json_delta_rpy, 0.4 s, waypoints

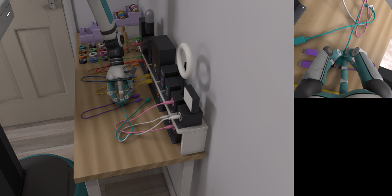R 538 -46 36, -2 -54 -84, -94 29 -17, 11, tips 0 -12 144, 9 -3 143, 7 9 143, -5 16 145, -14 -9 145. Base. Camera 469 -896 682, 16 78 -60, 97 -22 -2

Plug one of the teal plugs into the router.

{"arm": {"position": {"x": 1.6, "y": -27.8, "z": -9.3}, "rotation": {"roll": -0.5, "pitch": -0.1, "yaw": -7.1}, "grip": 0.00, "thumb": {"thumb_x": 0.0, "thumb_y": 6.0, "thumb_z": -3.0}, "index": {"index_x": -7.2, "index_y": 3.0, "index_z": -5.1}, "middle": {"middle_x": -6.1, "middle_y": -7.1, "middle_z": -5.1}, "ring": {"ring_x": 4.0, "ring_y": -14.0, "ring_z": -7.0}, "little": {"little_x": 12.1, "little_y": 9.0, "little_z": -8.0}}, "base": {"forward": -0.1, "left": 0.0, "turn_left": 0.0}}
